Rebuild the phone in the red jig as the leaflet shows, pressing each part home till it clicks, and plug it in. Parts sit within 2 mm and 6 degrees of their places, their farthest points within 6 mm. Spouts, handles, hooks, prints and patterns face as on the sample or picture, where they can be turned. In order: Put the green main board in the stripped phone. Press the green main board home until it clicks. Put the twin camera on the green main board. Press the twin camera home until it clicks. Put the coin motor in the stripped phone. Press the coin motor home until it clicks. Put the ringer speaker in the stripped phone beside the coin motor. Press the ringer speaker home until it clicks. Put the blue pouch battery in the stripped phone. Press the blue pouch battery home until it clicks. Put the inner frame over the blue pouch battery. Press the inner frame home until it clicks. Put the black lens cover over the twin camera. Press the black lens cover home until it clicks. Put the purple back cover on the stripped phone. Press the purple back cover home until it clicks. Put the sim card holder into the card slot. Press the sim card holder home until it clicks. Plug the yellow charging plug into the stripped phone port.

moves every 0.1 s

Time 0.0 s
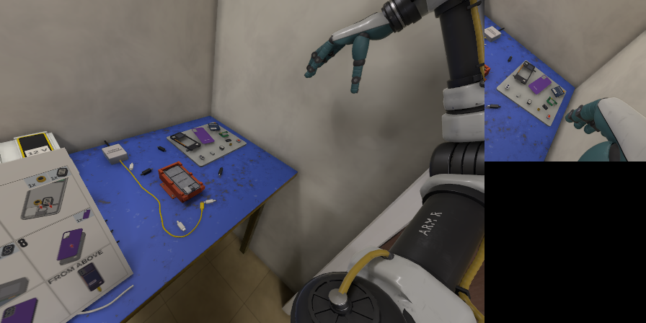C538 R559522368500600500426500567096t515488623i521606624m504606625r487607622l472604602e600531302 E451530

R500498498
R500496498
R500492498e500496501
R501487498e502491501
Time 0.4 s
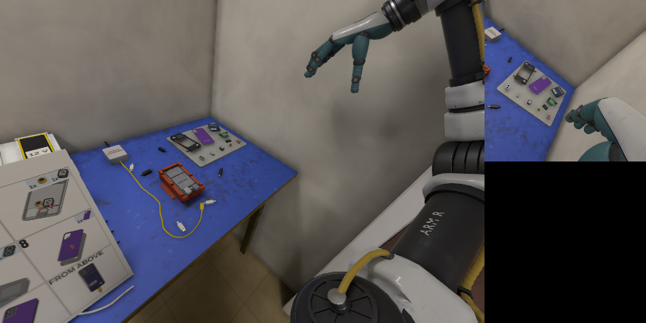C538 R559522368500600500426500567096t515488623i521606624m504606625r487607622l472604602e600530302 E452530

R501482497e502486501
R501478498501500500500e503480498
R500473498e504471495
R500470498e504463491
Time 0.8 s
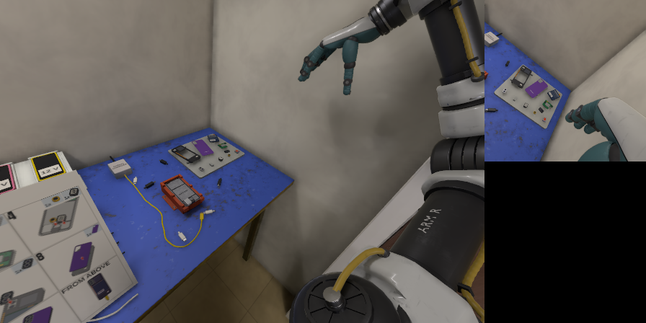C537 R554523372500600500425500566096t515488623i521606624m504606625r487607622l472604602e597532304 E451530

R500470499e503461490
R500473499500500501500e503468494
R499476499e503474497
R498477500e502475498
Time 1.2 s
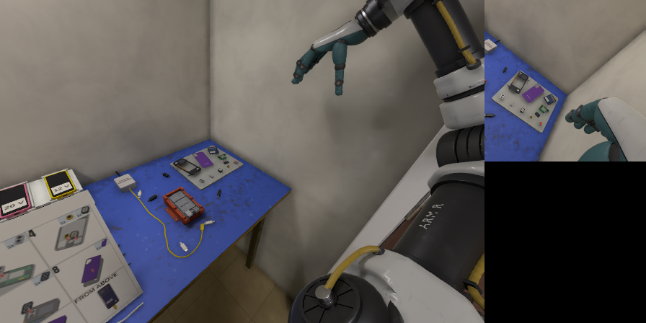C535 R550523375499600500425499566096t515488623i521606624m504606625r487607622l472604602e594527305 E451530

R499476500e502472497
R499476499e502475498
R499478499e502478500
R499477499e502475499
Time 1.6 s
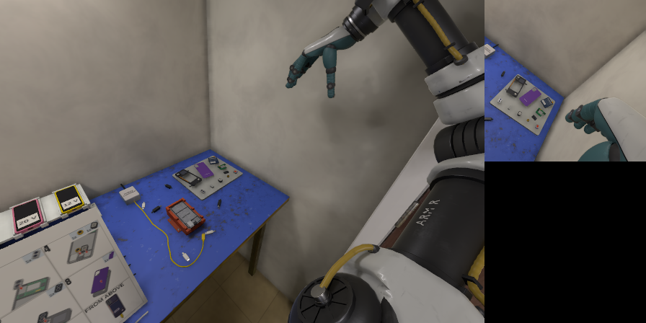C534 R546525378499600500425499566096t515488623i521606624m504606625r487607622l472604602e592526306 E451530

R499477500e501475498
R498477499e501476499
R498478499e501476499
R498478499e500475499
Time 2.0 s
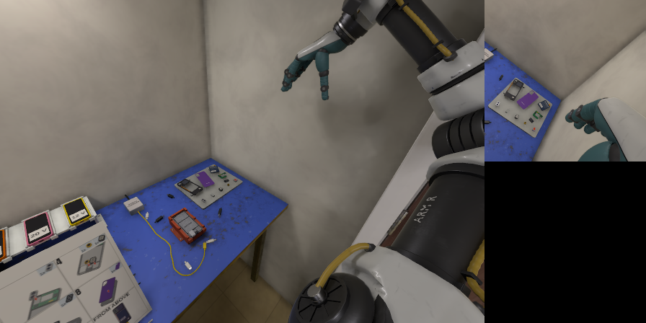C533 R543525381499600500425499566096t515488623i521606624m504606625r487607622l472604602e589525307 E451530

R498480500e501479500
R498479500500500499500e501478500
R498478500e501477501
R499476499e501475500
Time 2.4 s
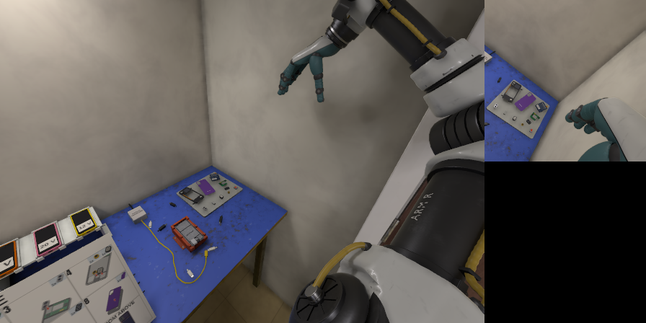C532 R541527383500600500425500566096t515488623i521606624m504606625r487607622l472604602e587524308 E451530

R498477499e501477500
R498477500e500477500
R498477500e500476500
R498477500e500477501
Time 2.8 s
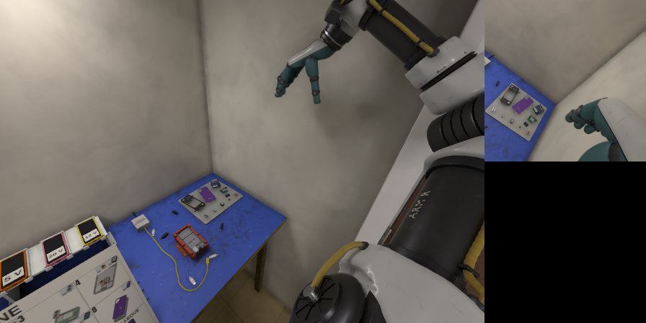C531 R539527384500600500425500566096t515488623i521606624m504606625r487607622l472604602e586522309 E451530

R498478500e500478501
R498479500e500481502
R498483500e502487505
R498488500e503495507
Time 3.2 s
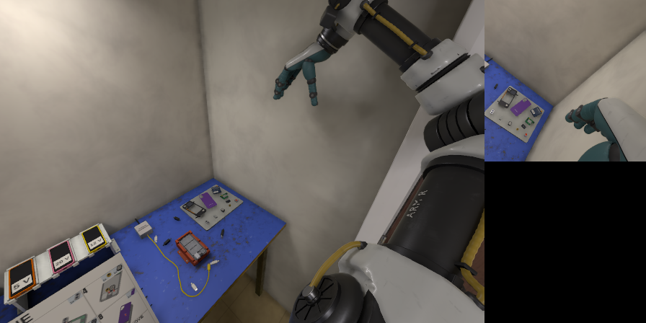C531 R538528386500600500425500566096t515488623i521606624m504606625r487607622l472604602e585522310 E451530

R498493500e502499506
hold
R498499499
hold
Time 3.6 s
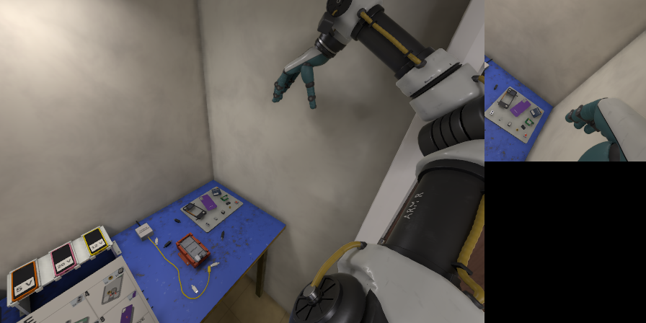C531 R537530386500600500425500566096t515488623i521606624m504606625r487607622l472604602e585525311 E451530

hold
hold
B501500502
B504497513
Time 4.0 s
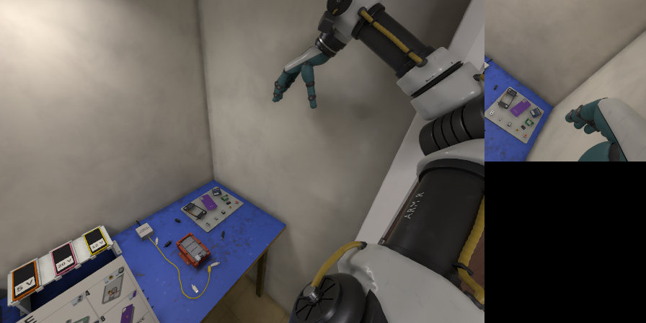C531 R537530386500600500425500566096t515488623i521606624m504606625r487607622l472604602e586525311 E451530

B511493530
B517490547
B520489555
B519489553
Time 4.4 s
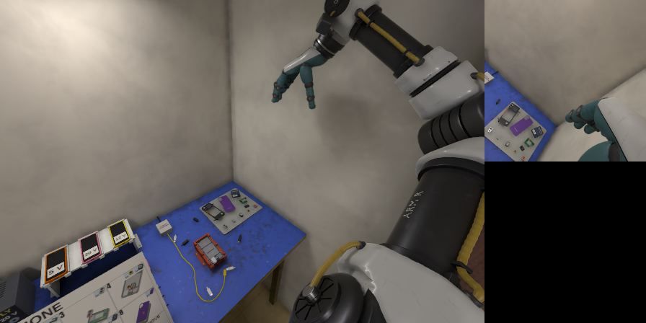C531 R537530387500600500425500566096t515488623i521606624m504606625r487607622l472604602e586524308 E451530

B515491540
B508495520
B502494508
B500487508
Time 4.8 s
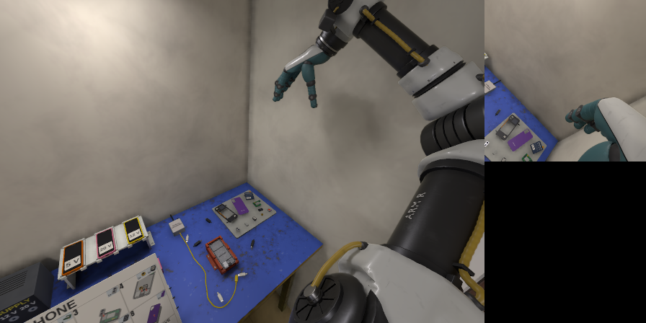C531 R538529385500600500425500566096t515488623i521606624m504606625r487607622l472604602e587525310 E452530

B501476517
B503467524
B504460528
B505457530
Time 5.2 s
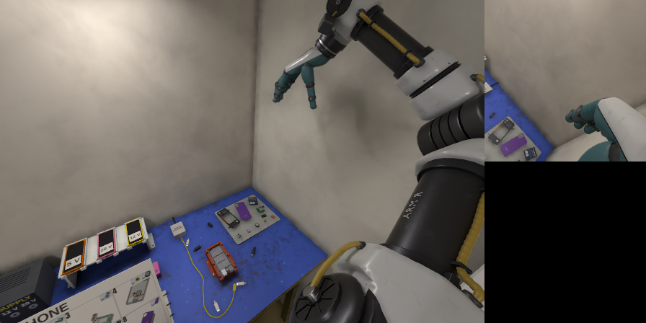C530 R538530387500600500425500566096t515488623i521606624m504606625r487607622l472604602e585525313 E451530

B505458529
R496495494 B504463526
B502471521
B501482514
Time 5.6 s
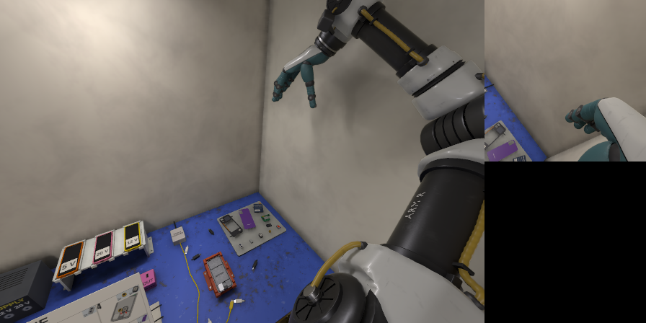C531 R537530385500600500425500566096t515488623i521606624m504606625r487607622l472604602e584524308 E451530

B501493506
hold
hold
hold
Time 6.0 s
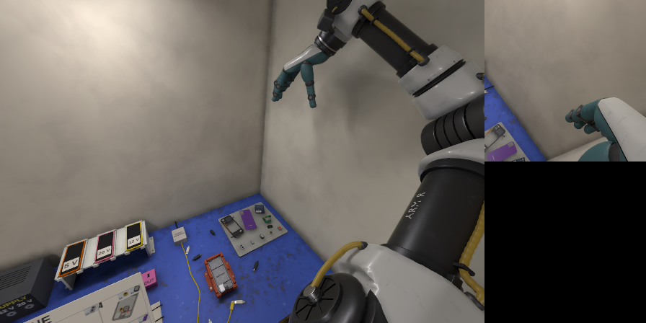C531 R537529385500600500425500566096t515488623i521606624m504606625r487607622l472604602e586524311 E451530

hold
hold
hold
hold
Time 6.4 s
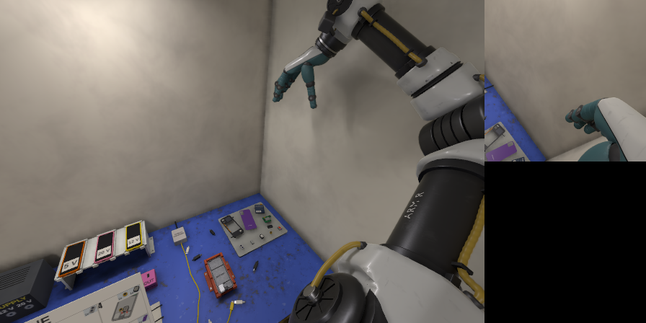C531 R538530386500600500425500566096t515488623i521606624m504606625r487607622l472604602e585525311 E451530

hold
R497498498 E500502
E501519
E503547
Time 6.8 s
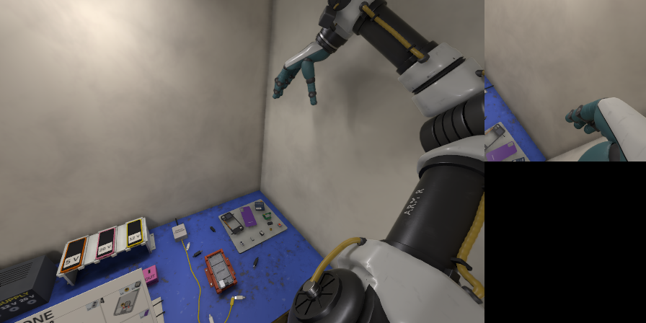C531 R537529386500600500425500566096t515488623i521606624m504606625r487607622l472604602e586525311 E452531

E505575
R499499500 E506589
E506580
E504554
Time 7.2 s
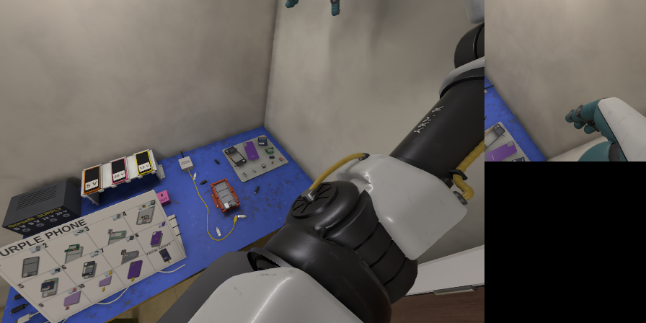C552 R542522389500600500426500568096t515488623i521606624m504606625r487607622l472604602e588517313 E453551

hold
hold
hold
hold
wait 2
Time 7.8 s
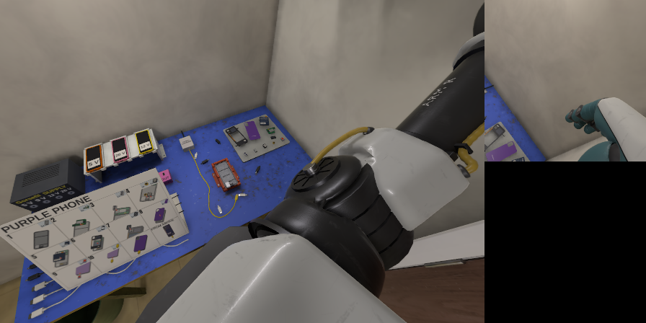C555 R543521390500600500427500568096t515488623i521606624m504606625r487607622l472604602e588516313 E453555

hold
R498501501499501500500
R497507505498503499500
R495516510497506498500
R493526516495508496500
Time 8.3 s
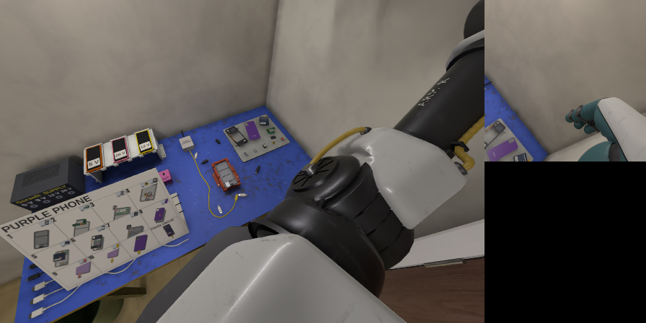C555 R542524392501600498430502571096t515488623i521606624m504606625r487607622l472604602e587517315 E453555

R491535520494511495500
R491544524493514494500
R490554525493517494500
R491562525493519492500
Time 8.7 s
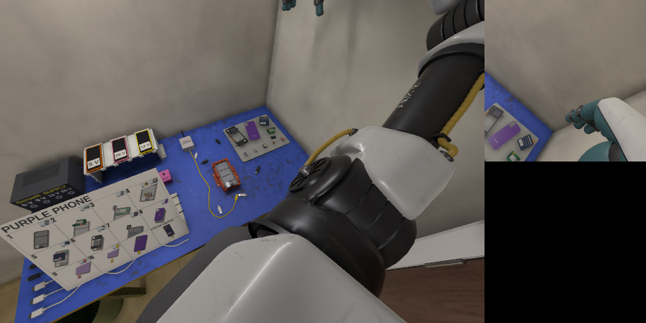C555 R540544402507599486448516584096t515488623i521606624m504606625r487607622l472604602e584523322 E453555

R492569524494520492500
R493576522496522491500
R494580519498523493500
R495580515501523494500
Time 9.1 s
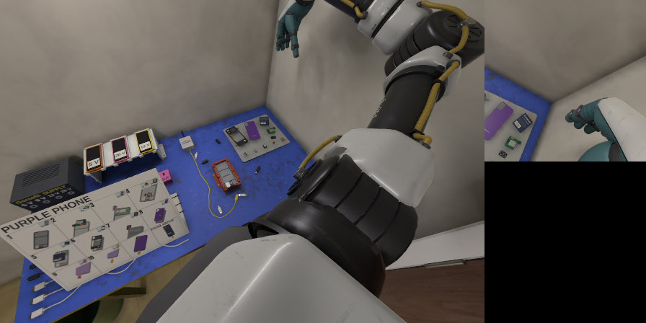C555 R538576410512597477478525594096t515488623i521606624m504606625r487607622l472604602e580537330 E453555

R495580510503523495500e495546509
R496579505505523497500
R496576500507522499500e500543499
R495572496509521502500e501548495
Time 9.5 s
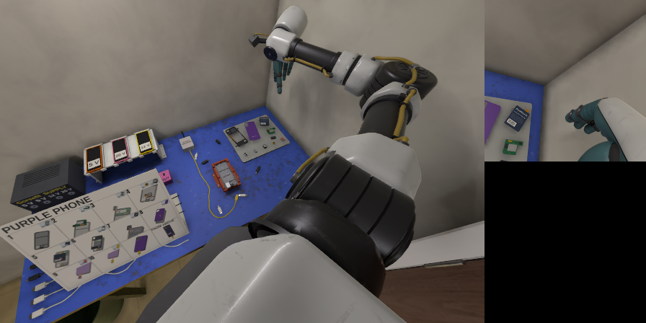C555 R536604412509597479505520598096t515488623i521606624m504606625r487607622l472604602e579557332 E453555

R495563493510519503500e502544490
R494556491510518505500e502543486
R493551488510516507500e503539485
R494543487510514508500e505533484
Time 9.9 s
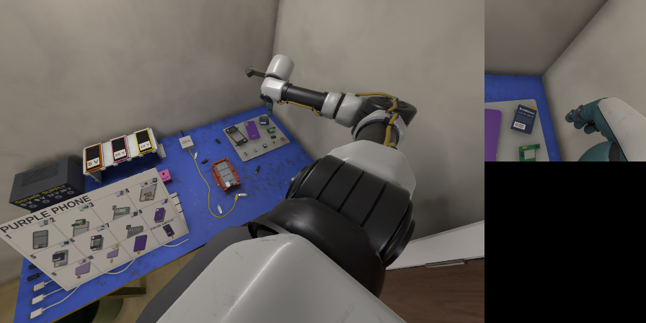C555 R533630409497600493531508595096t515488623i521606624m504606625r487607622l472604602e580572327 E453555

R495536485509512507500
R496532484508511507500
R496527485507509507500
R497520487506507506500
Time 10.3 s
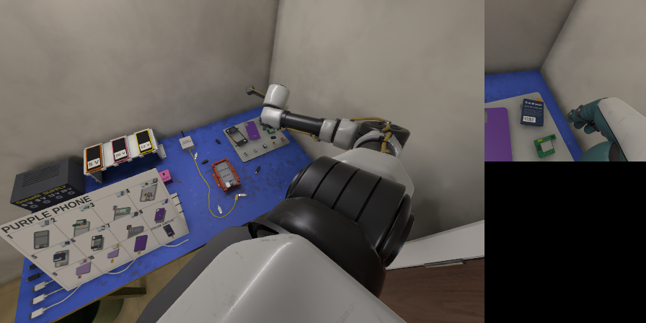C555 R532642405488599504543502590096t515488623i521606624m504606625r487607622l472604602e581583320 E453555

R497515489504505505500
R497510492503504503500
R498505495501502502500
hold
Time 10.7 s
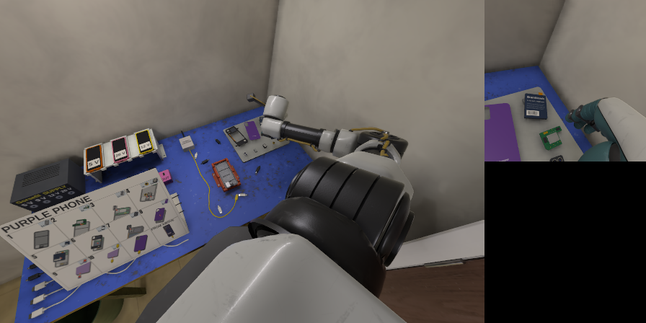C555 R531648402483598509548500588096t515488623i521606624m504606625r487607622l472604602e582588316 E453555

R499498499500500500500
hold
hold
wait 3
R499497499
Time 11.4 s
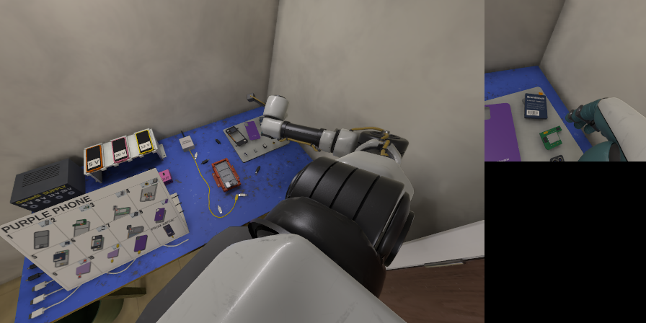C555 R531647402483598509548500588096t515488623i521606624m504606625r487607622l472604602e582588316 E453555

hold
hold
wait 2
Ri499500500m500493500r500499500
Ri497500500m500467494r500480501l501492504
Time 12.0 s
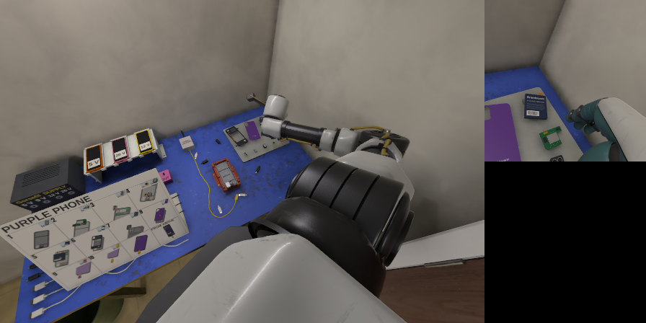C555 R531647402484598509548500588096t515488623i521606624m504602625r487606622l472604602e582587316 E453555

Ri495500500m501444473r501448487l503463506
Ri495500500m502448456r502437457l507439486
Rm502470460r502456447l507444457
Rm501491477r502484459l505472452
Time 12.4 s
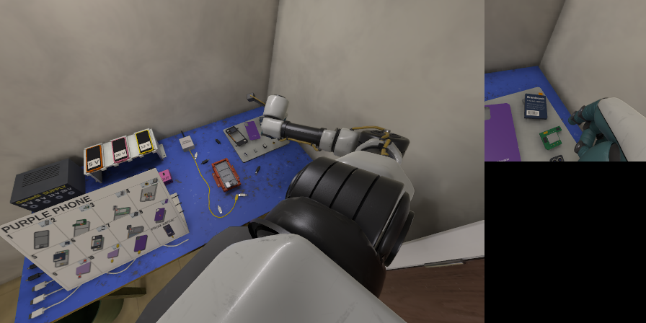C555 R531647402484598509548500588072t515488623i516605624m506545586r489541585l478543591e582587316 E453555

Rm501497491r501498486l501496470
Rm500500494r500500498l500501493
Rr500500498l500500498
Rr500501496
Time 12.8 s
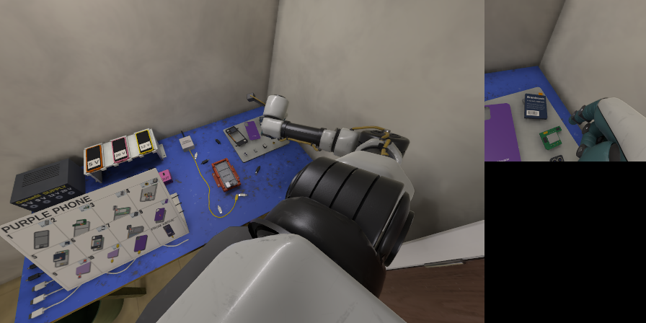C555 R531647402484598509548500588072t515488623i515605624m506544574r490540569l479539561e582587316 E453555

hold
hold
hold
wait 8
R501500503500504500500t500511501i500484500
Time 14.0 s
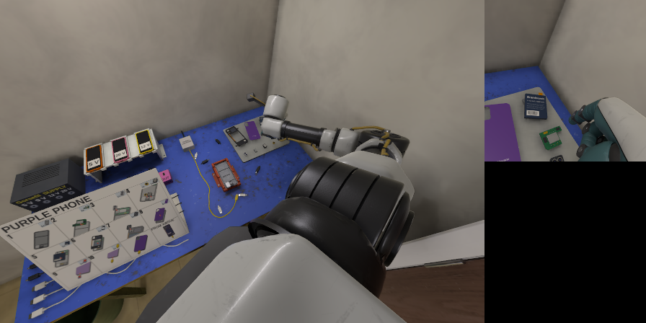C555 R531647402484598509548500588072t515488623i515605624m506544574r490540566l479539560e582587316 E453555

R502503506500508499500t500512501i500483498
R504508510499514498500t500513501i500485496
R507512514498519497500t500510497i501486483
R510517520498525497500t500511491i501488486
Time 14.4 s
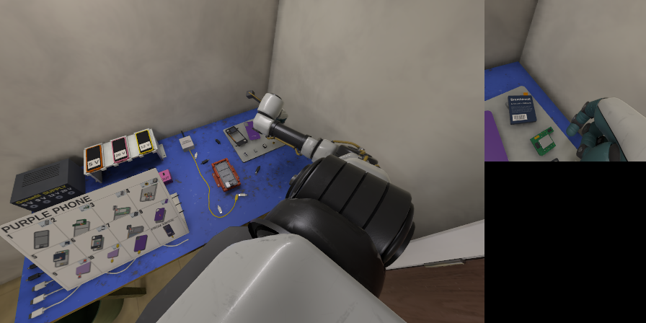C555 R534651407488599510566500575043t515504623i516580614m506544574r490540566l479539560e571601315 E453555

R511521523497529497500t501513483i501490489
R510524521497529497500t501509485i501491497
R509525519497526497500t501511490i501494499
R507525514498520498500t501510497i501495500
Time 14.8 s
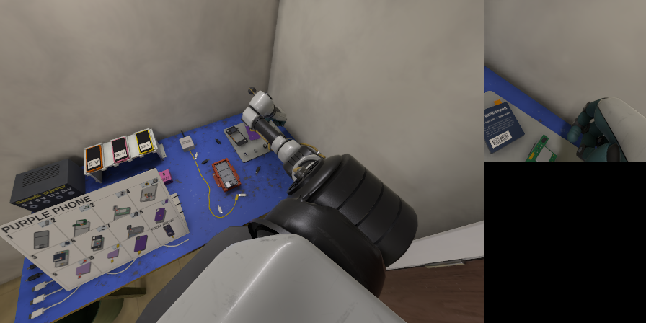C555 R538662415495600508589501546024t517518607i517570608m506544574r490540566l479539560e546609320 E453555

R505524509499514499500t499503499i500498499l500500499
R504520504500508499500t500507498i501490496m500500498r500500498l500501498
R503514501500504499500t500501500i500499500m500499500r500499500l500501500
R501507499m500500501r500500501
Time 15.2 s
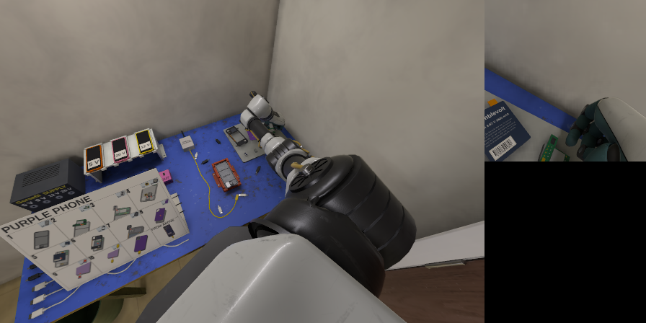C555 R539670417496600508593501537015t517524606i518565606m506543573r490540565l478539559e533607325 E453555

R500502498t501502500i500500501m500500501r500500501l501500500
R500499499t500501500i499502501l501500500
Ri500501500
hold
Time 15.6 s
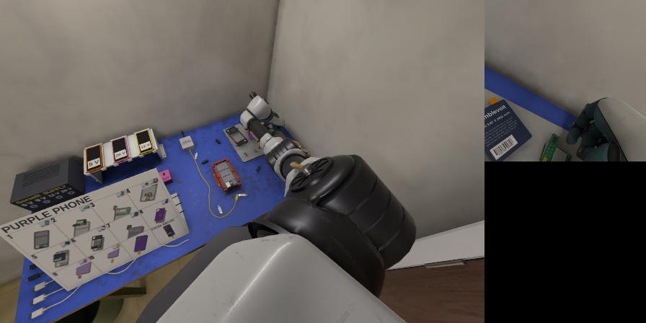C555 R539670418496600508593500537016t517525606i517568608m506544574r490540566l479539559e532607325 E453555

hold
hold
R501497498
R502497498
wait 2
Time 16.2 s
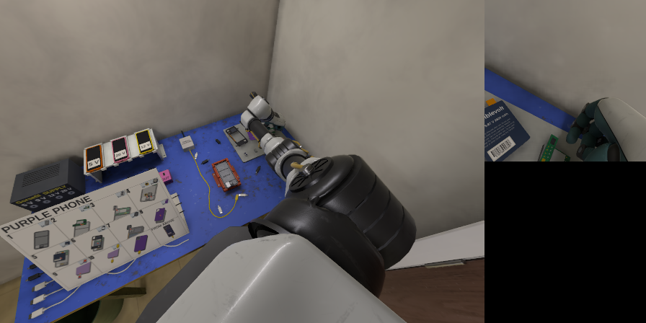C555 R540670417497600508593500536016t517525606i517568607m506544574r490540566l479539559e533607325 E453555

hold
R499502498
R499505498
R499508497
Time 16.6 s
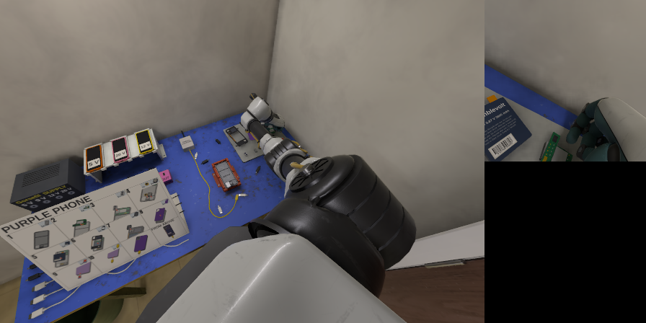C555 R540672417497600508593500536016t517525606i517568607m506544574r490540566l479539559e532607325 E453555

R499506498
R500505498
R500502499
hold
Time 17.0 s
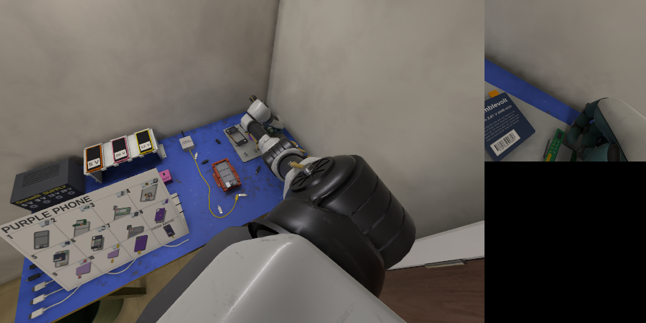C555 R540675417497600508593500537016t517525606i517568607m506544574r490540566l479539559e530607325 E453555

hold
hold
Rt501510500i501490500
Rt500502499i500498499r500500499
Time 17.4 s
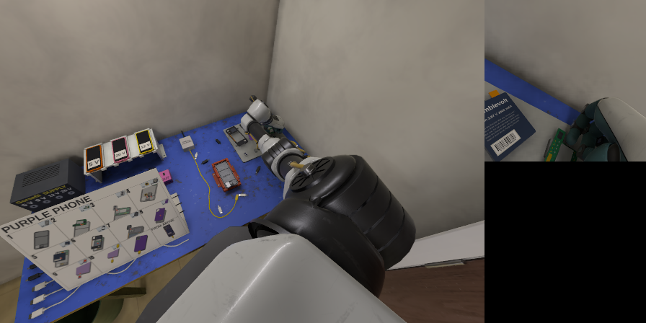C555 R540674417497600508593500537011t517529607i518565608m506544574r490540566l479539559e530607325 E453555

Rt500503500i500497500r499500500
Rt500499499i500498499
Rt500501499i500496499m500500498r500500499l500500499
Rt501504498i501494498m500500497r500500497l500500497
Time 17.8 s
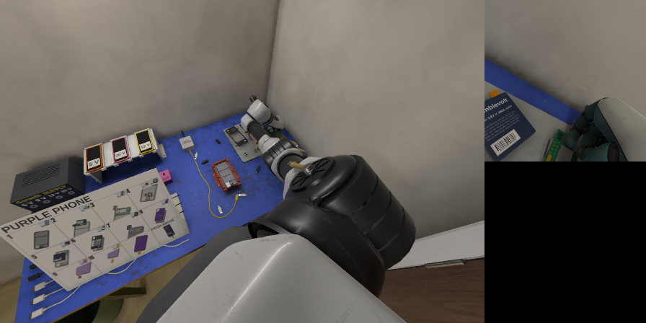C555 R540675417497600508593500537011t517528606i518564608m506544573r490540565l479540559e530607325 E453555

Rm500500497
Rt500505498i501494498m500500497r500500497
Rt500505498m500500497r500500497l501501498
Rm500500497l501501498
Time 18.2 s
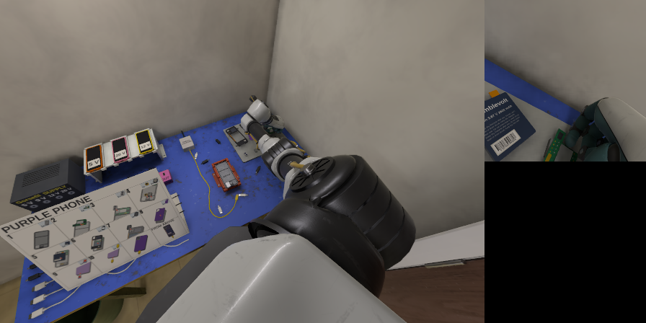C555 R540674417497600508593500537010t518528607i518564608m506544569r490540562l479540556e530607325 E453555

Ri501493497m500500497r500500497l501501498
R500497498m500500497r500501497l500500498
R500492498
R500485498m500500497r500501497l500500498
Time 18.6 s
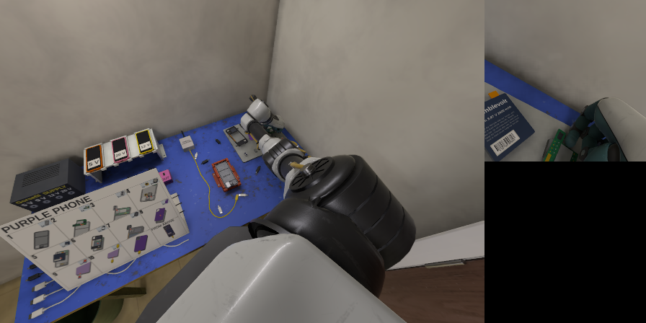C555 R539673417497600508593500536010t518528607i518564608m506544566r490541559l478540553e531607325 E453555

R498475496501496500500
R494469493501490500500
R488472487500480500500m500501498r500501499l500501499
R483479482499472500500
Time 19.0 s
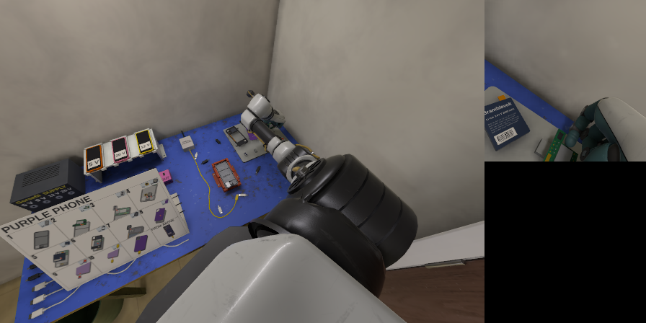C555 R536663414495600508585500553011t518528607i518564608m506544563r490541557l478541552e542610321 E453555

R479487477499465500500
R475492476500460500500t499505498r500501499
R473496474500457500500
R472498474500457501500
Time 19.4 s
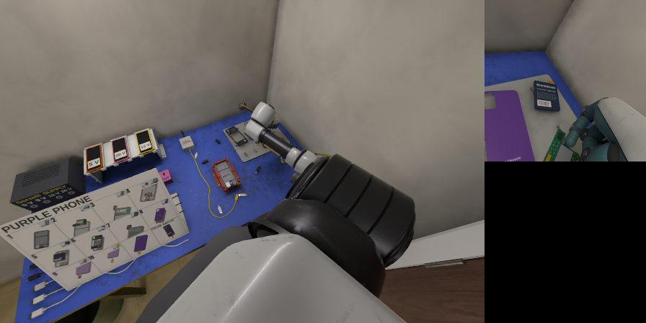C555 R526661404493600504544500590011t517528607i518564608m506545562r490542556l478542551e560611312 E453555

R472498474500456501500
R471498474499456501500
R471498474499456500500
R471499475500456501500
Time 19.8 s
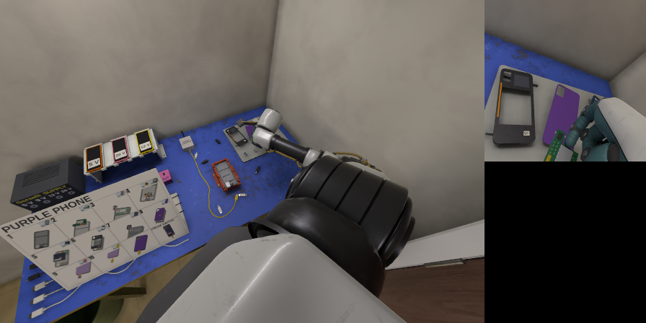C555 R515661394493600498485501599011t517528607i518564608m506545562r490542556l478542551e573604309 E453555

R471499475500456501500
R471498475500456501500
R471498476500456500500
R471498476500456500500
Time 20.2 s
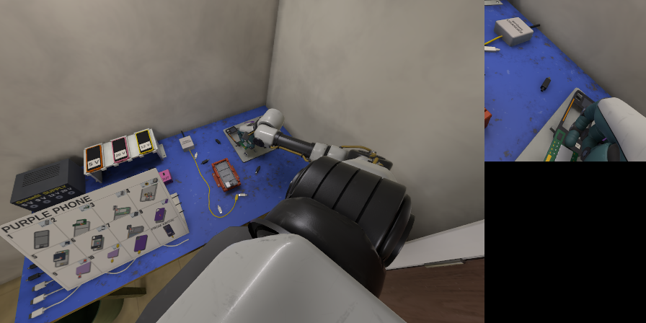C555 R504661383496600494431501572011t517528607i518564608m506545562r490542556l478542551e578599310 E453555

R471498476500457500500
R471497475499456501500
R470498475499456501500
R470498475500456501500
